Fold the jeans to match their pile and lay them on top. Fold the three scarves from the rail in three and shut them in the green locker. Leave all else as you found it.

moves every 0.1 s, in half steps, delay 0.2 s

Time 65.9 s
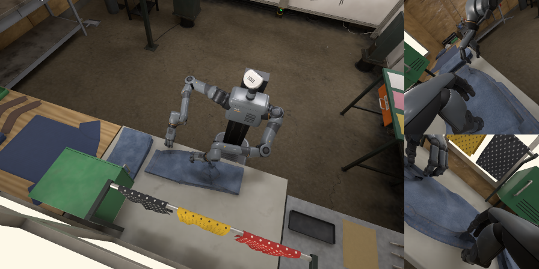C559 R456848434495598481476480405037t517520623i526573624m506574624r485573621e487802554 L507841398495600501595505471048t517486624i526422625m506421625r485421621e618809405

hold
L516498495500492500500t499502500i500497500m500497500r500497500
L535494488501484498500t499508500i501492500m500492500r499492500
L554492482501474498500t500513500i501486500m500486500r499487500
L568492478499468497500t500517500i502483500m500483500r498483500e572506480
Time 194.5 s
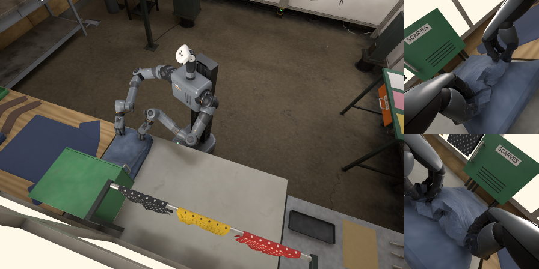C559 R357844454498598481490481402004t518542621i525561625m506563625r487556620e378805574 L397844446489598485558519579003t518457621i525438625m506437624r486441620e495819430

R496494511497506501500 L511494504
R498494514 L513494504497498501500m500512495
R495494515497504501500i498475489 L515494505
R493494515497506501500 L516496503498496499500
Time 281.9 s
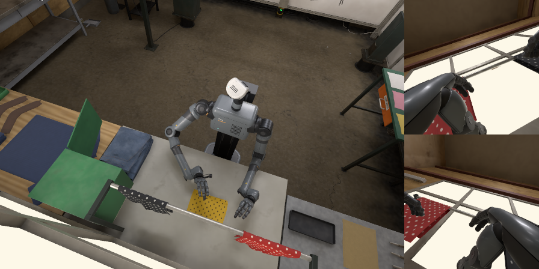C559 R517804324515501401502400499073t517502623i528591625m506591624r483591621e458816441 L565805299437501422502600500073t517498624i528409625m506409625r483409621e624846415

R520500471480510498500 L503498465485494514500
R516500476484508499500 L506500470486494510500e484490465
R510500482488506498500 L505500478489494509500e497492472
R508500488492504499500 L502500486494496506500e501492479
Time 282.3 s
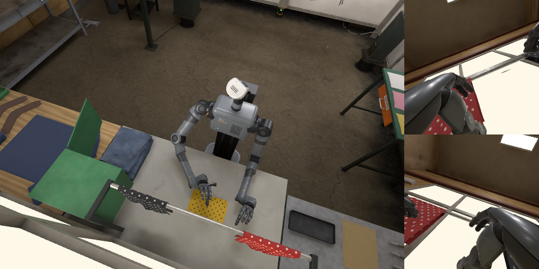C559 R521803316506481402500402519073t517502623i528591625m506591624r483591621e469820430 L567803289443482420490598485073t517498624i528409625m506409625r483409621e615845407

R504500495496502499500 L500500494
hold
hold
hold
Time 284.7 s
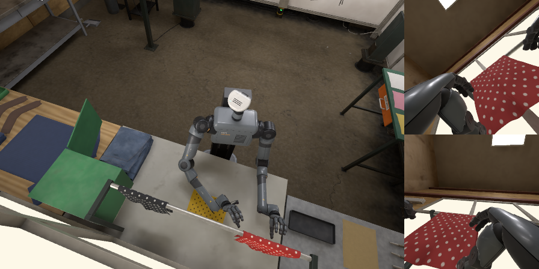C559 R565803288531476408493403523073t517502623i528591625m506591624r483591621e486821381 L615803275471476407493597477073t517498624i528409625m506409625r483409621e627843399

R501500479496510499500 L497502478e514488477
R502500475496512499500 L494504473496500501500e516484471
R502502475496512499500 L495502471496500501500e513482466
R500502475496512501500 L495504471497500501500e505482466
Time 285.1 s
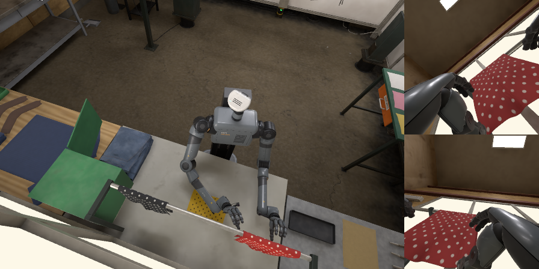C559 R564803285527474407493403525071t517503623i528590625m506591624r484590621e489821380 L615804272471475408492597476071t517497624i528410625m506410625r483409621e628842396

R498500474496514501500 L495504471497500501500
R499500472496514499500 L493502470496500501500
R499502472496512499500 L493502470496500501500
R500502475496512499500 L493504470496500501500
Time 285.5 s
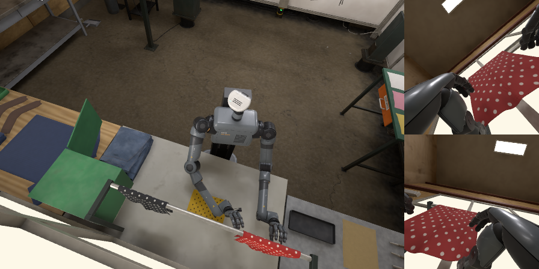C559 R564803280518471406496404529071t517503623i528590625m506591624r484590621e497820377 L614804265472472408491596473071t517497624i528410625m506410625r483409621e630837389

R500502475498514499500 L493504470
R500500475498514499500 L493502470497500501500
R501502477496510499500 L494502473497500501500
R502502482496508499500 L495502477497500501500
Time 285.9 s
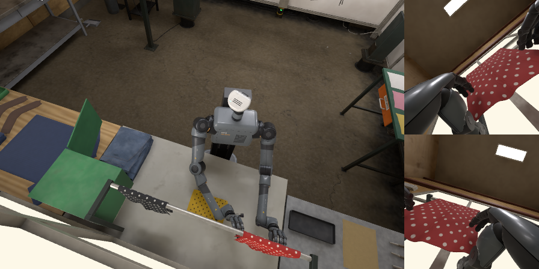C559 R563803273507468406498405532071t517503623i528590625m506591624r484590621e506818374 L612805258472468410491595470071t517497624i528410625m506410625r483409621e627832380

R500500487498508499500 L497502484
R499500491500506500500 L499500491498500499500
L499500496
hold
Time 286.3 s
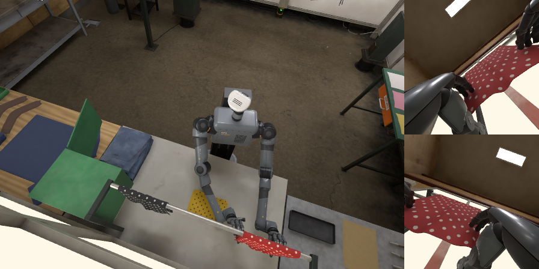C559 R563804269501466406500406534071t517503623i528590625m506591624r484590621e514815372 L612805253472466410490594468071t517497624i528410625m506410625r483409621e624825372

hold
Rt500504500i500498500m500497500r500498500 Lt500497500i500504500m500503500r500503500
Rt500506500i500495500m500495500r500496500 Lt500495500i499506500m500505500r500505500
Rt500506500m500495500r500496500 Lm500505500r500505500
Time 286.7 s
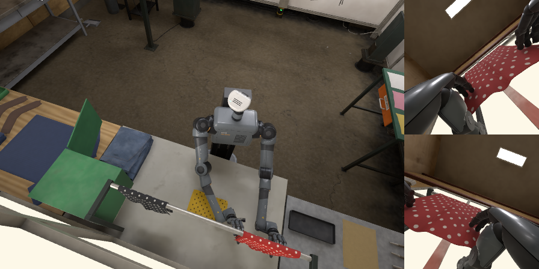C559 R563804269500466406500406534071t517503623i528590625m506591624r484590621e515814372 L612805253472466410490594467071t517497624i528410625m506410625r483409621e623824371

R502500501t500506500i500495500m500495500r500495500 L501500503t500495500i499506500m500505500r500505500
Rt500505500i500495500m500495500r500495500 Lt500496500i499505500m500505500r500505500
R502498501t500505500i500495500m500495500r500495500 Lt500496500i499505500m500505500r500505500
Rt500504500i500495500m500495500r500495500 L500498500t500496500i500505500m500505500r500505500
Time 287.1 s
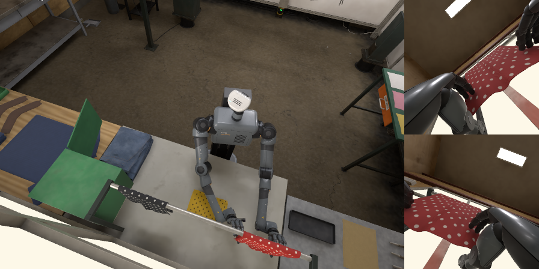C559 R563804269500466406500406534060t517509623i527586625m506585624r484586621e515814372 L612805253472466410490594467061t517493624i527416625m506415625r484415621e624824371

Rt500504500i500495500m500495500r500495500 Lt500496500i500505500m500505500r500505500
Rt500504500i500495500m500495500r500495500 L498498499t500496500i500505500m500505500r500505500
Ri500495500m500495500r500495500 Lt500496500i500505500m500505500r500505500
Rt500504500i500495500m500495500r500495500 Lt500496500i500505500m500505500r500505500
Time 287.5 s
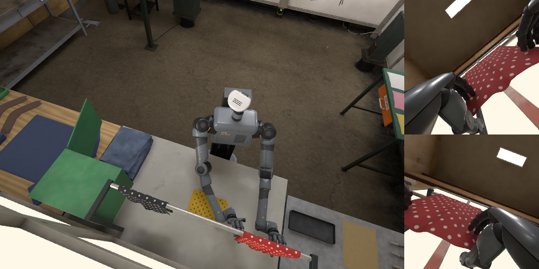C559 R564804269500466406500406534048t517515623i526579625m506579624r485579621e515814372 L612805253472466410490594467048t517487624i526423625m506422625r485421621e624824371

Ri500495500m500496500r500495500 Lt500496500i500505500m500505500r500505500
Rt500504500i499495500m500496500r500494500 Lt500496500i500505500m500505500r500505500
Rt500504500i500495500m500496500r501494500 Lt500496500i500505500m500506500r500505500
Ri499495500m500496500r500494500 Lt500495500i500505500m500506500r500505500
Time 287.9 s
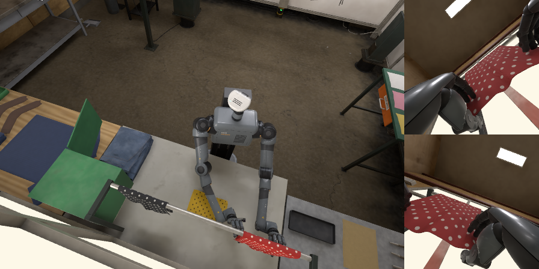C559 R564804269500466406500406534038t517519623i526573625m506573624r485573621e515814372 L612805253472466410490594467038t517483624i526429625m506428625r485427621e624824371

Rt500504500i499495500m500496500r501494500 Lt500495500i500505500m500506500r500505500
Rt500504500i499495500m500496500r501494500 Lt500495500i500505500m500506500r500505500
Rt500504500i499494500m500496500r501494500 Lt500495500i500505500m500506500r500505500
Rt499504500i499494500m500496500r501494500 Lt500495500i500505500m500506500r500505500
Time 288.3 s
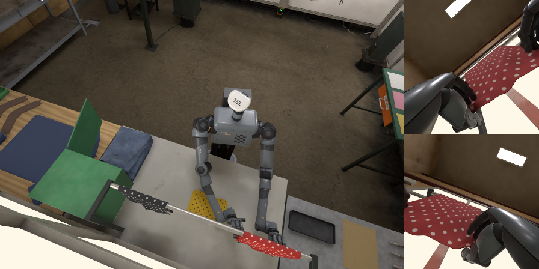C559 R564804269500466406500406534028t517523623i525567625m506568624r486566621e515814372 L612805253472466410490594467026t517478624i525435625m506434625r486433621e624824371

Rt499504500i499494500m500496500r501494500 Lt500495500i500505500m500506500r500505500
Rt500504500i499494500m500496500r501494500 Lt500495500i500505500m500506500r500505500
Rt500505500i499494500m500496500r501494500 Lt500495500i500505500m500506499r500505500
Rt500505500i499494499m500496500r501494499 Lt500495500i500505500m500506499r500505500
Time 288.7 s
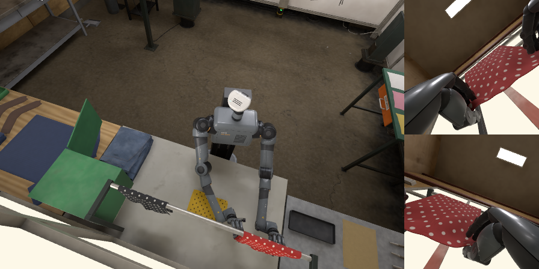C559 R564804269500466406500406534018t517527624i525560625m506563624r486558621e515814372 L612805253472466410490594467015t517472624i525441625m506441625r486439621e624824371

Rt500505500i499493499m500496500r501494499 Lt499495500i499505500m500506500r500505500
Rt500505500m500495500r501494500 Lt499494500i499506500m500505500r500505500
Rt500505500i500496500m500495500 Lt500494500i499506499m500505500r500505500
Rt500505500i500496499m500495500 Lt500494500i499506499r500505500
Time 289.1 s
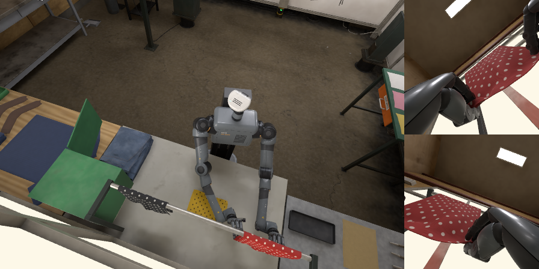C559 R564804269500466406500406534008t517532624i524553624m506559624r487552621e515814372 L612805253472466410490594467004t517467624i524446625m506448625r487445621e624824371

Rt500505500m500495500 Lt501493500r500505500
Rt500506500i500497499m500495500 Lt500492499
Rt500507499m500495500 Lt501487496i499506498m500504498
Rt501505500i500498500m500497500 Lt504471488i499516493m500509495
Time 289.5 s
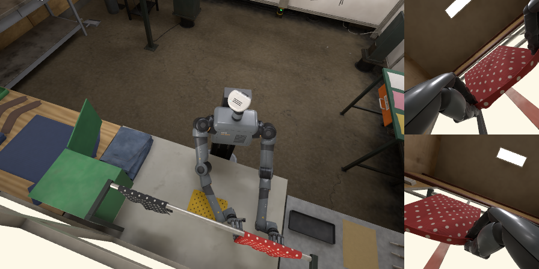C559 R564804269500466406500406534000t516536624i524550625m506553625r487548621e515814372 L612805253472466410490594467000t516464625i524450625m506451626r487451621e624824371

Rt502519493i499490496m500495497 Lt506459478i498524488m500513492
Rt505534484i498481491m500490494 Lt507456475i498526486m500514492
Rt507544475i498474486m500486492
Rt508542476i498475487
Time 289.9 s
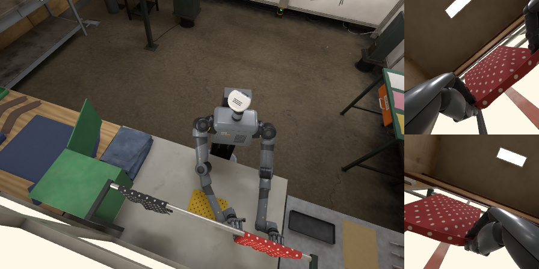C559 R564804269500466406500406534000t516538625i524551625m506551625r487548621e515814372 L612805253472466410490594467000t515462624i524451625m506452625r487452621e624824371

R499500502
L501500503
Rt508539477
R499498504 L501500503
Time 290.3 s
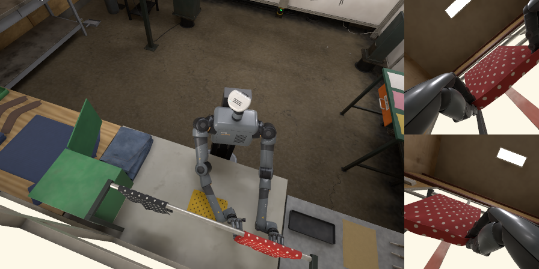C559 R564804269500466406500406534000t515541623i524549624m506551625r487548621e515814372 L612805253472466410490594467000t514461624i524451625m506452625r487452621e624824371

hold
L501500503
R499500502m500486492 L501500503
L501500503
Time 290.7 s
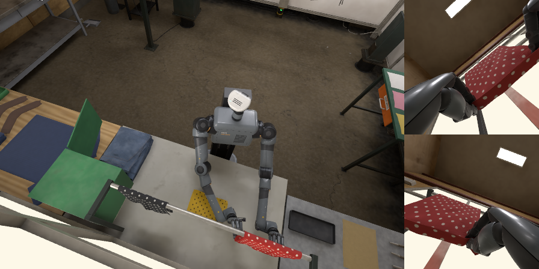C559 R564804269500466406500406534000t514542623i524549624m506551625r487548621e515815372 L612805254472466410490594467000t514461624i524451625m506452625r487452621e624825372

R499500502 L501500503
R499500502 L501500503
R499500504 L501500503
R501500503 L503498503
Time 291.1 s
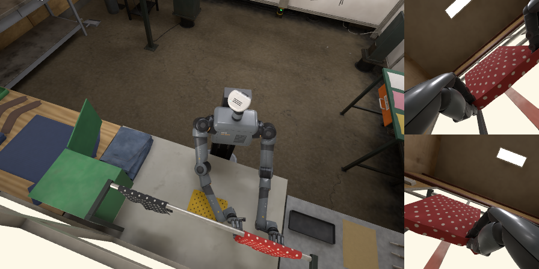C559 R564804270500466406500406534000t514542623i524549624m506551625r487548621e514815372 L612805254472466410490594467000t514461624i524451625m506452625r487452621e624825372

R501500503 L503498503
hold
R499500502 L501500503
R499500502
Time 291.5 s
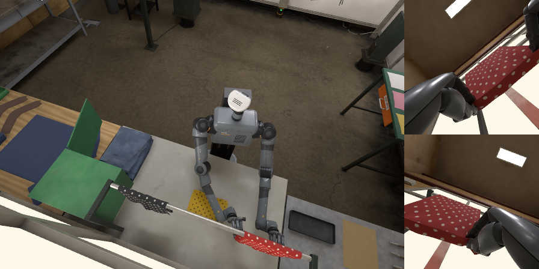C559 R564804270500466406500406534000t514542623i524549624m506551625r487548621e514815372 L612805255472466410490594467000t514461624i524451625m506452625r487452621e625826373

R499500504 L501500503
hold
R501500503
hold
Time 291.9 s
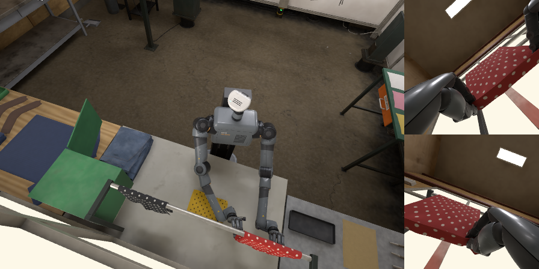C559 R564804271500466406500406534000t514542623i524549624m506551625r487548621e514816373 L612805255472466410490594467000t514461624i524451625m506452625r487452621e625826374

hold
R498500499
hold
R497498501
hold
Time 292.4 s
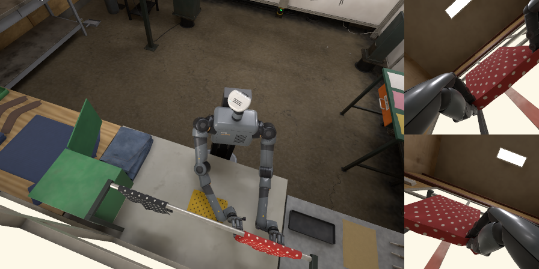C559 R564804271500466406500406534000t514542623i524549624m506551625r487548621e514816373 L612805255472466410490594467000t514461624i524451625m506452625r487452621e625827374

hold
hold
L500500500
R502494507 L500492506502500501500
R504482518504496499500 L504478518504502499500
